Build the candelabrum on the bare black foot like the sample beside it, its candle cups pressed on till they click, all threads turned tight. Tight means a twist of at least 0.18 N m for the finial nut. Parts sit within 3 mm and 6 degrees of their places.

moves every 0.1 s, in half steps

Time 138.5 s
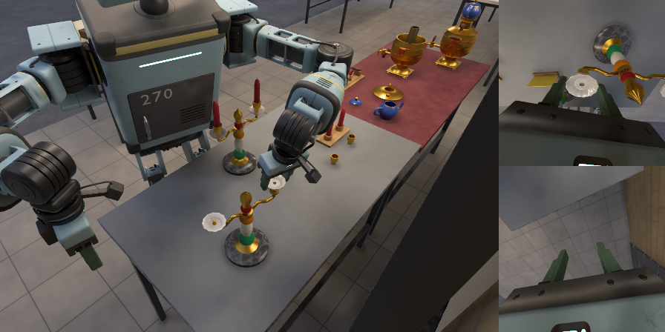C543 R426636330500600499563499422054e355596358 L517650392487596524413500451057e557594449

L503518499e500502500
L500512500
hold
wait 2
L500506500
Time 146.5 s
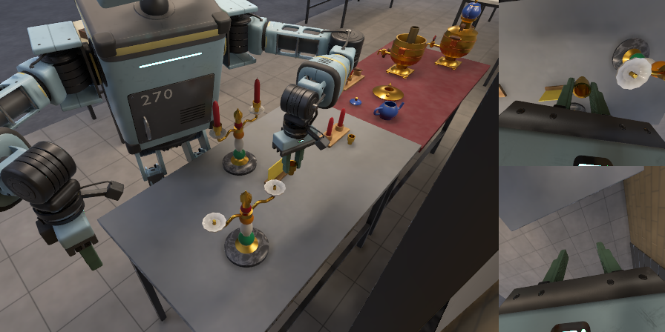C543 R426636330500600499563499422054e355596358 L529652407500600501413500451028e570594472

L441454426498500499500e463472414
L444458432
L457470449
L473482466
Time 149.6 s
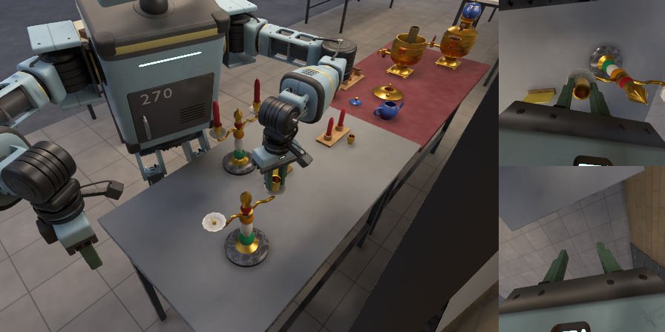C543 R426636331500600499563499422054e355596358 L518651391501600499413500451028e561594455

L499502502
L499496502
L499494502
hold
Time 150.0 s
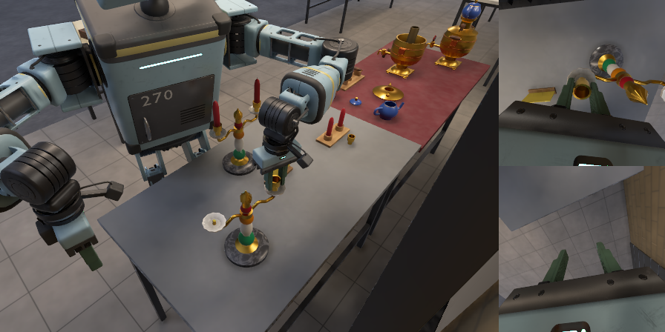C543 R426636330500600499563499422054e355596358 L518651391500600501413501451028e562593454

hold
hold
L500498500
L500500500500500500521
hold
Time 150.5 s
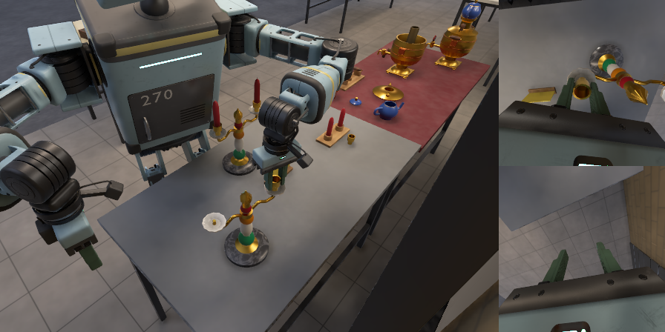C543 R426636330500600499563499422054e355596358 L518651391500600501413501451028e562593455

hold
hold
hold
hold
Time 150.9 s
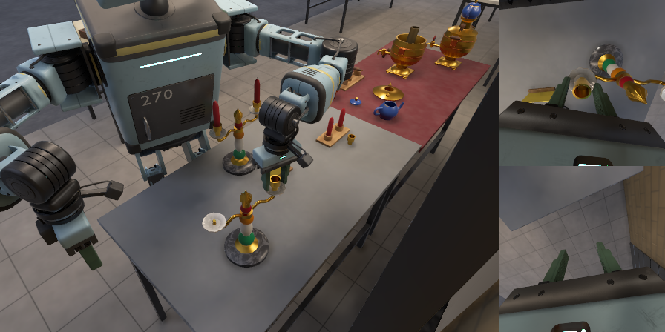C543 R426636330500600499563499422054e355596358 L518651391500600501413501451049e562593455

hold
L500502500
L500500500
L500486500
L501470503
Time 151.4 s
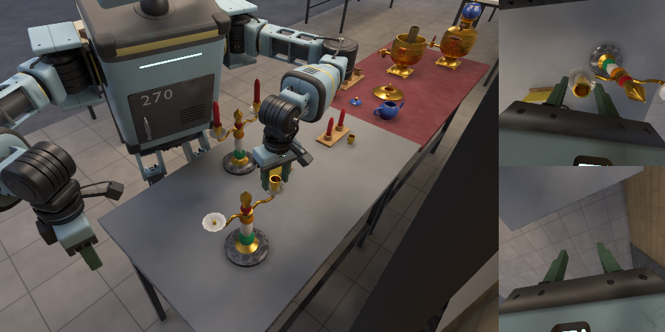C543 R426636330500600499563499422054e355596358 L518649391500600501413501451049e562593454

L513456516500498500500
L526458535500496500500
L543484556500492500500
L556514572500490500500e538504582
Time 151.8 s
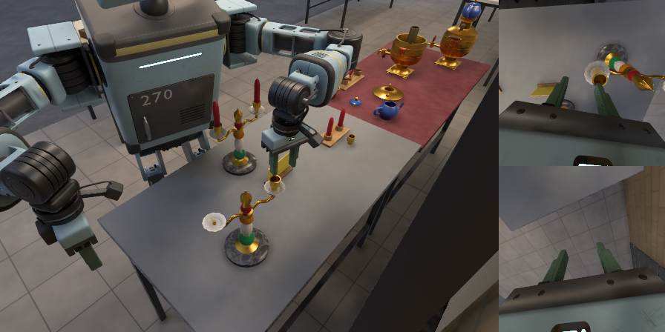C543 R426636330500600499563499422054e355596358 L525644400501600500415501447049e566590462

L563532582502490501500e538510593
L563532582500490500500e532512597
L561534581500490500500e525516598
L562530579500488500500e518512599
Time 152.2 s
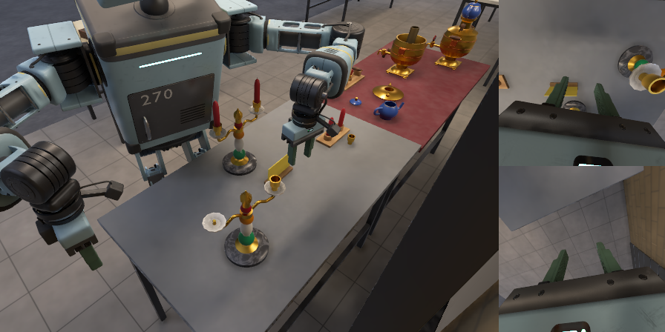C543 R426636330500600499563499422054e355596358 L538650417501600500419501441049e573592483

L563532580502488501500
L563534580502490501500
L562532579500490500500
L561532581500490500500
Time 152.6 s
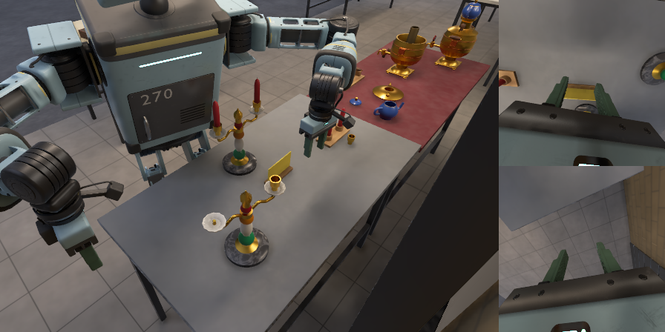C543 R426636330500600499563499422054e355596358 L552657434500600500425500434049e575595505

L563532582500488500500
L562532579500488500500
L562530579500490500500
L562530579500490500500
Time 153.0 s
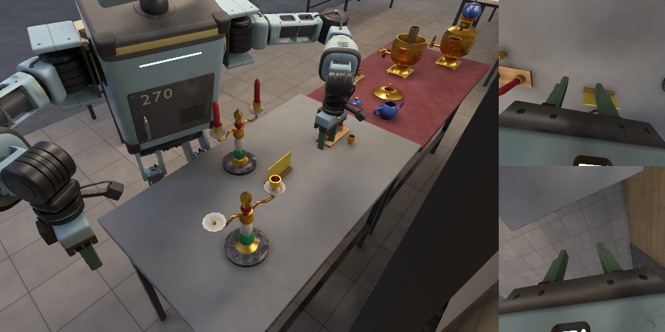C543 R426636330500600499563499422054e355596358 L566664451500600500430500428049e571595525

L563532582501490498500
L563532582501488498500
L563532580500488500500
L562532579500490500500
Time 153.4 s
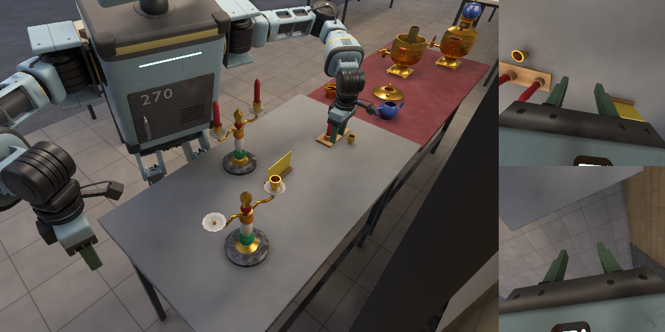C543 R426636330500600499563499422054e355596358 L580671468500600500436500423049e565593539

L561532581500490500500e476496544
L563530582500490500500e479502539
L563530580500488500500
L562528579501488498500
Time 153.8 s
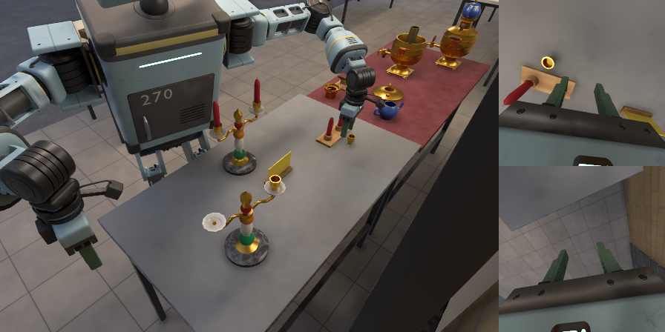C543 R426636330500600499563499422054e355596358 L593678486500600500443500418049e560593548

L559532580503490499500
L556528572500490500500
L541522555500492500500
L526514535
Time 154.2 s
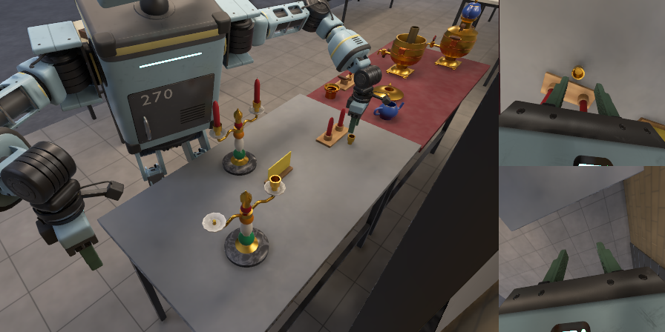C543 R426636330500600499563499422054e355596358 L604683499499600500448500414049e559592550

L513506515
hold
hold
L500500500
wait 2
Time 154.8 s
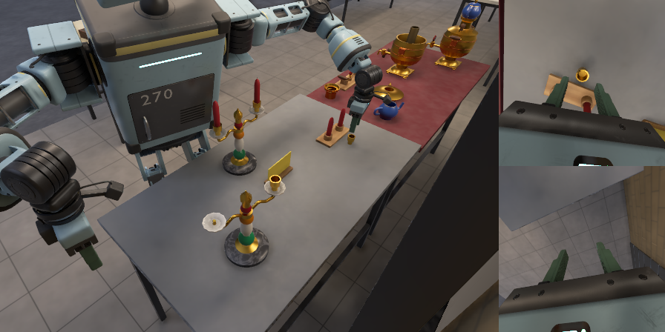C543 R426636330500600499563499422054e355596358 L605684500500600500448500414049e559592550

L500510500500498500500
L500522500
L499538497
L498546499
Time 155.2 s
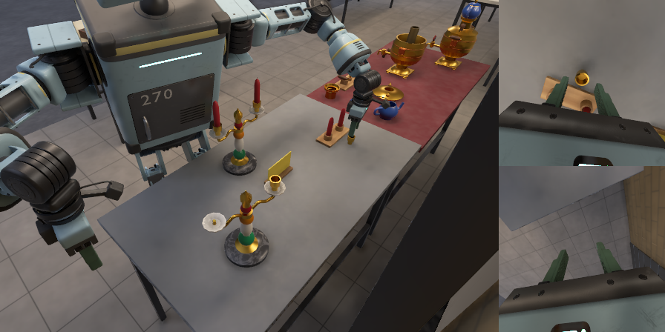C543 R426636330500600499563499422054e355596358 L605690500499600500449500414049e560593548

L500546500
L500540500501500498500
L500534500
L500526500
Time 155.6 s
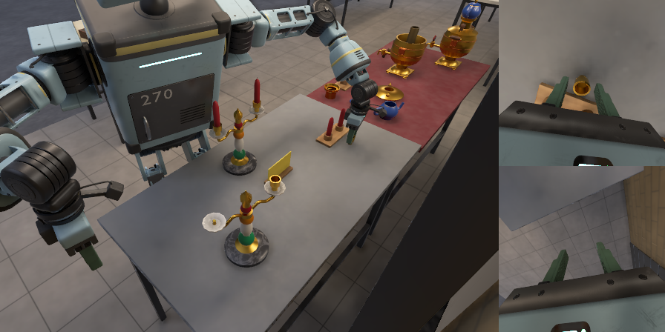C543 R426636330500600499563499422054e355596358 L605698500500600501449501414049e563595544

L500514500
hold
hold
L500500500500500500470
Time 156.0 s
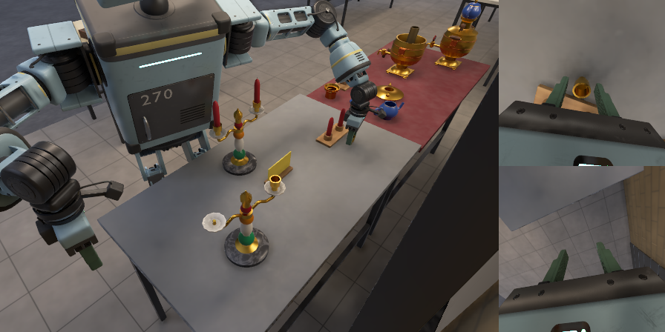C543 R426636330500600499563499422054e355596358 L605699500500600501449501414048e563595543

hold
hold
hold
L500496500
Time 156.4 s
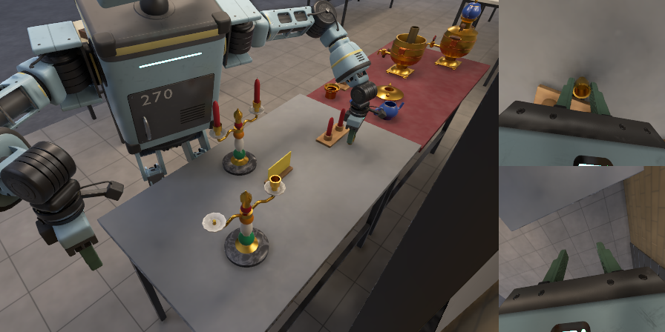C543 R426636330500600499563499422054e355596358 L605699500500600501449501414028e563595543

L500484500
L499468497
L490454487
L476444474
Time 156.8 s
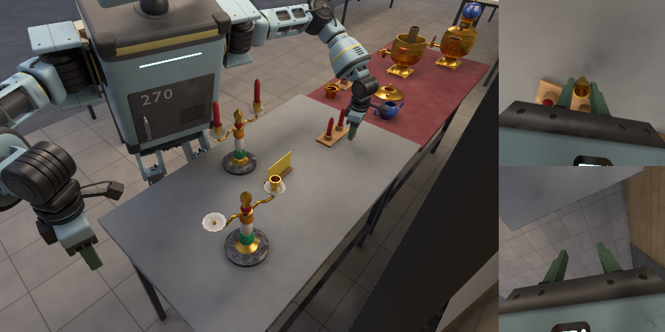C543 R426636330500600499563499422054e355596358 L603691498500600501449501414028e562593546

L459444454500502500500e486494522
L445448435499504502500e493502510
L438452427499504502500
L436452426
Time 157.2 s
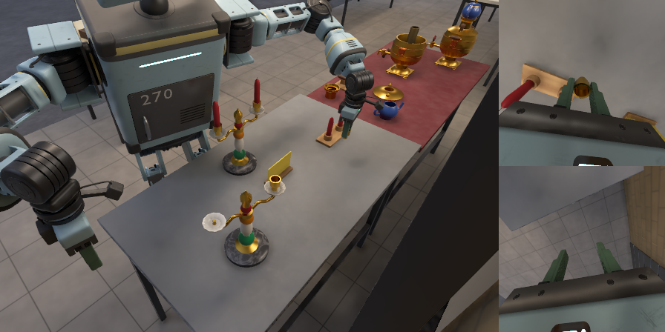C543 R426636330500600499563499422054e355596358 L591680485500600500447501415028e560593548

L433452427500504500500
L433450427
L435452428499504502500
L436452426499504502500
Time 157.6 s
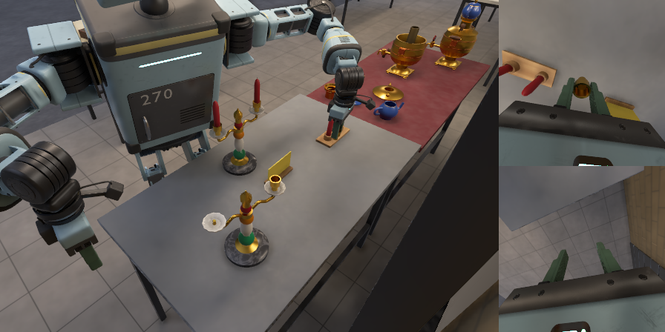C543 R426636330500600499563499422054e355596358 L577669470500600500445500417028e563593544

L436452426499504502500
L435450428500504500500
L435450428500504500500
L436452426499504502500
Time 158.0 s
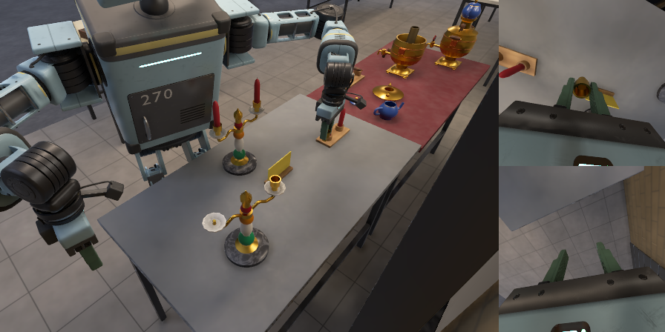C543 R426636330500600499563499422054e355596358 L563658455501600500442500418028e568594533

L436452426499504502500e528494421
L435452428500504500500
L435450428500504500500
L433452427
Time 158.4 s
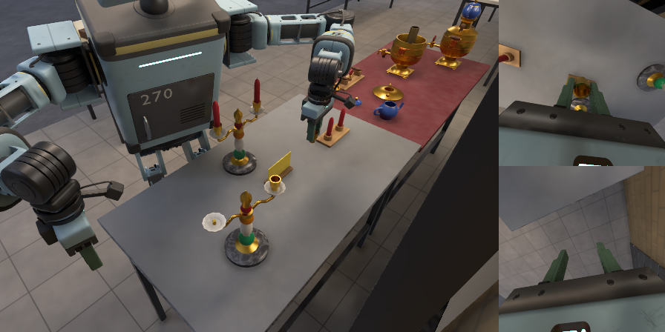C543 R426636330500600499563499422054e355596358 L549648439500600500440500420028e574592515

L436450426500504500500
L435450428500504500500e505474399
L435450428500504500500
L435450428499504502500
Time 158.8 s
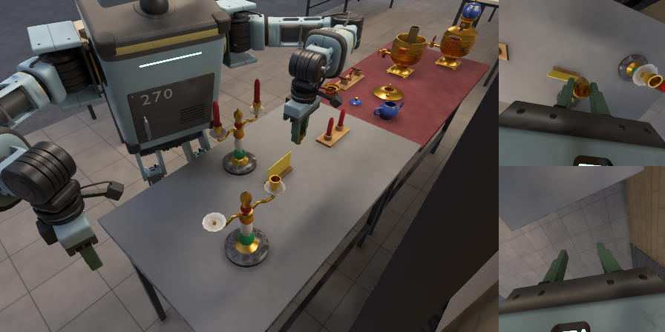C543 R426636330500600499563499422054e355596358 L534637424501600500438501422028e575588493

L435452428499504502500
L436452426500504500500
L434456426500504500500e467470401
L432462425500504500500e461470404
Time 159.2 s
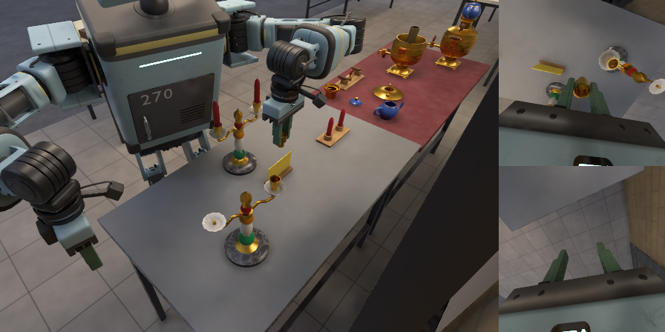C543 R426636330500600499563499422054e355596358 L520627408500600501435501424028e569582471

L431474424500504500500e455476408
L430484421498504499500
L430498421498504499500
L430514421499504502500
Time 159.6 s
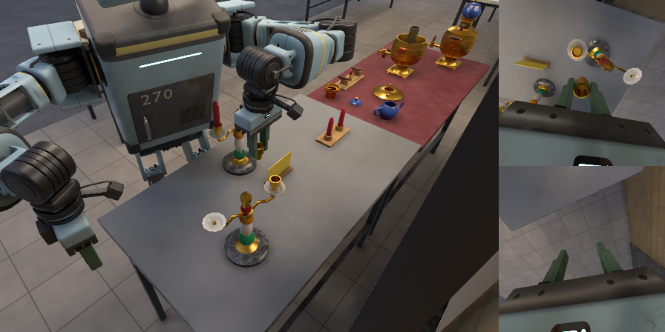C543 R426636330500600499563499422054e355596358 L504625392500600501433501426028e557579451

L431526422497504501500e437508425
L433536423498504499500e433510429
L434544426498504499500e430518435
L435550428498504499500e427526438
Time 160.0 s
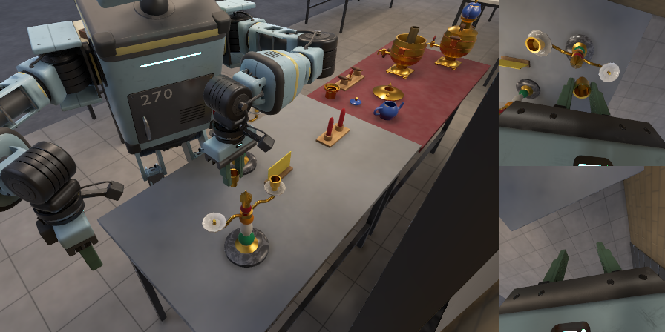C543 R426636330500600499563499422054e355596358 L490633376500600501431501428028e543582435

L439548430498504499500e425526446
L443548436500504500500e427526453
L456534450497504501500
L474524469
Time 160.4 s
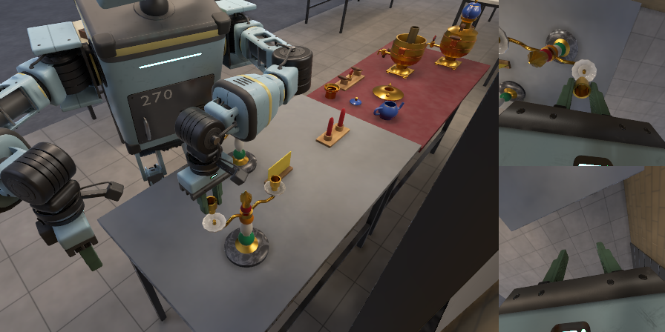C543 R426636330500600499563499422054e355596358 L478642364500600501429500430028e527587425

L490508483
L498504495500500500500
hold
hold
hold
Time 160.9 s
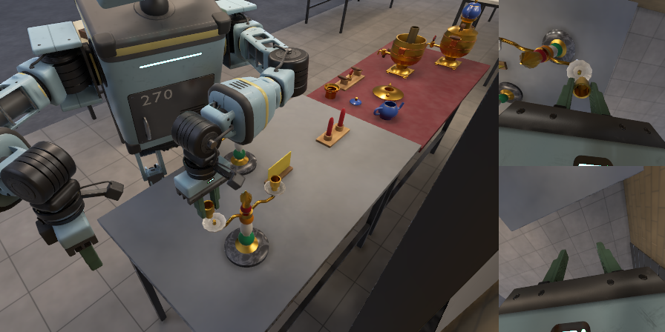C543 R426636330500600499563499422054e355596358 L477642363500600500429500430028e525588424

L508510501
L514518502
L513522501503500499500
L507520499
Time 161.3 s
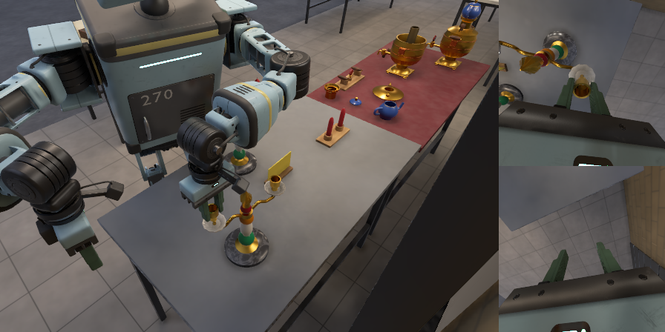C543 R426636330500600499563499422054e355596358 L480646363500600501429501430028e526589424

L503520499
L500516500
L500510500
hold
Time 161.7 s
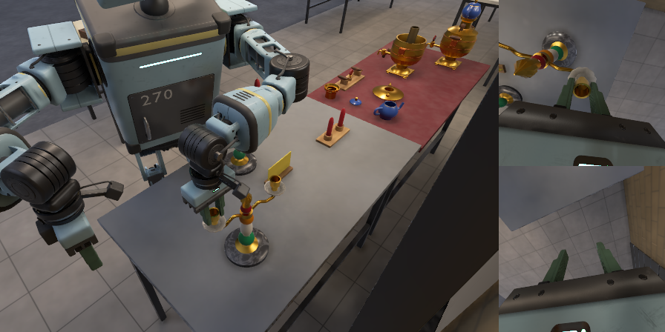C543 R426636330500600499563499422054e355596358 L480649363501600501429501430028e526591424

hold
hold
L500508500
L500516500
L500524500
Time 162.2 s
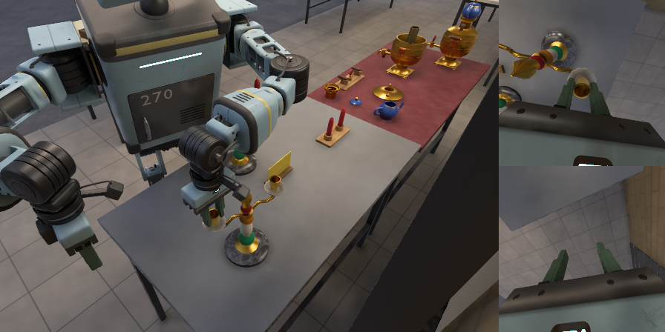C543 R426636330500600499563499422054e355596358 L480650363500600501429501430028e526592424

L500532500
L502542501
L502544501
hold
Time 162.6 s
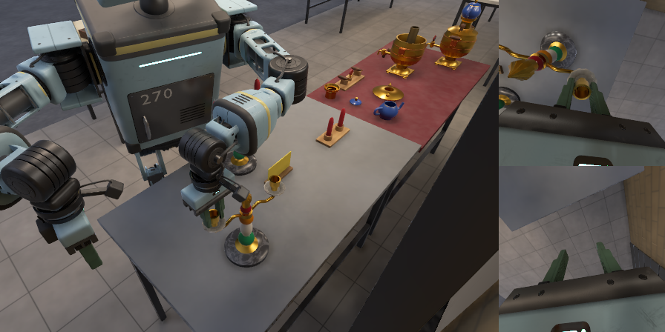C543 R426636331500600499563499422054e355596358 L480651363501600501429501430028e525593424

hold
hold
hold
L502526501
L502512501e504498502
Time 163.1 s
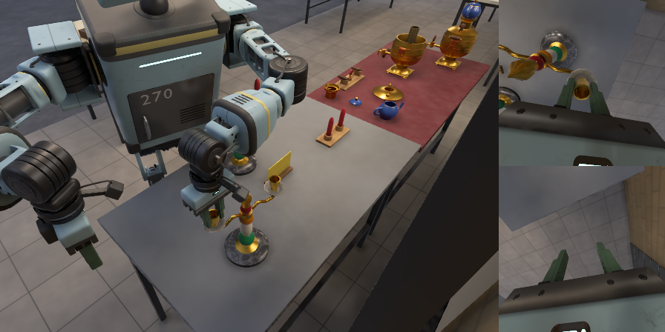C543 R426636331500600499563499422054e355596358 L480651363501600501429501430028e525593424

L500502500
L500494500
hold
hold
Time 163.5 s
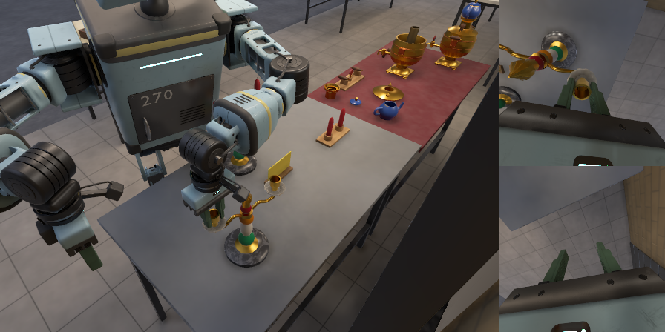C543 R426636330500600499563499422054e355596358 L480651363501600502429502430028e526592424

hold
hold
L500496500
L500500500499500502521
hold
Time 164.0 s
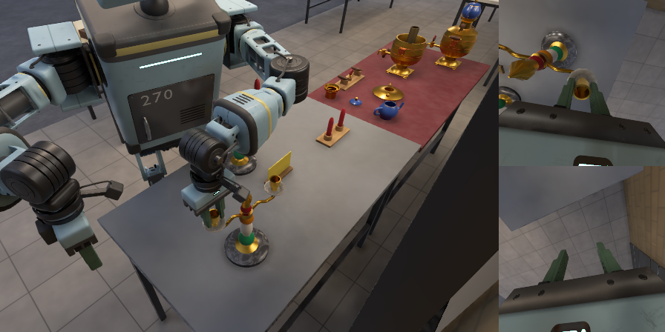C543 R426636330500600499563499422054e355596358 L480651363500600501429501430033e526592424

L500502500
hold
L500500500
L500486500
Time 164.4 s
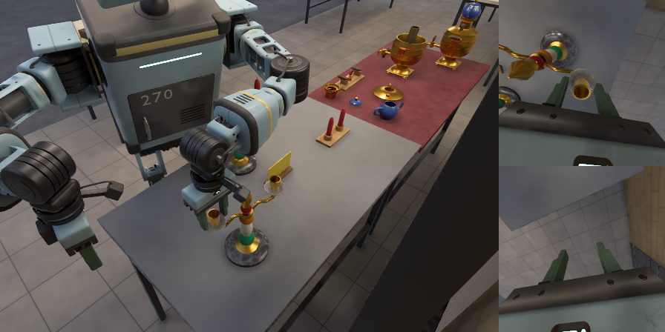C543 R426636330500600499563499422054e355596358 L480651363500600501429501430049e526592424

L501468503500500500490
L509446515
L520434530
L540442554e560464537
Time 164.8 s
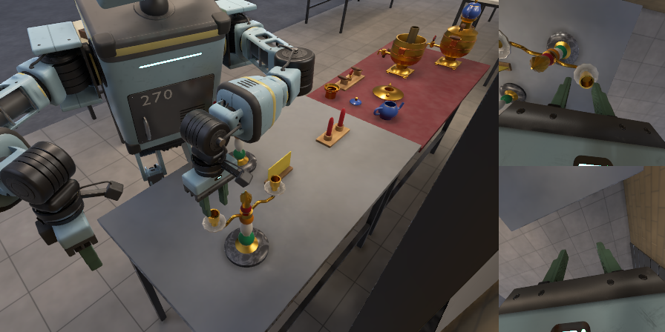C543 R426636330500600499563499422054e355596358 L482640366500600501429501430039e530587426

L552458575e578472551
L561468585e584480563
L562472588e580486567
L563474586e575488572
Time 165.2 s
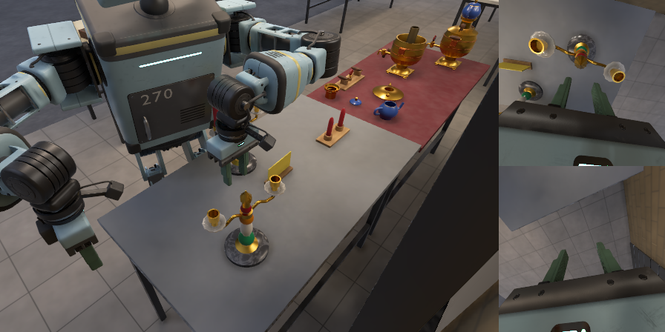C543 R426636330500600499563499422054e355596358 L494632383500600500429500430039e547582439

L565484587e571496577
L570494585e568502584
L573500584e563504591
L573514582e559512595
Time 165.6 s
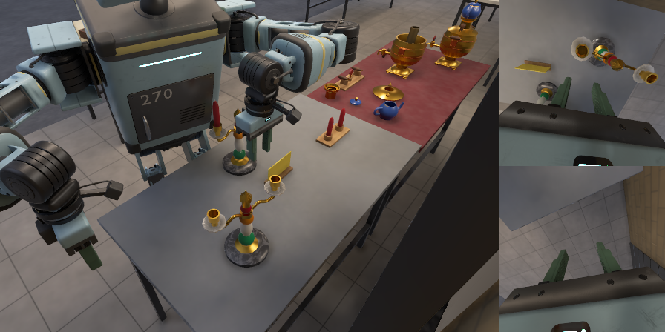C543 R426636330500600499563499422054e355596358 L509630401500600500429500430039e562582457

L575520578502500501500e550516596
L577526575e544520600
L575532574e536522603
L575536574e527522603
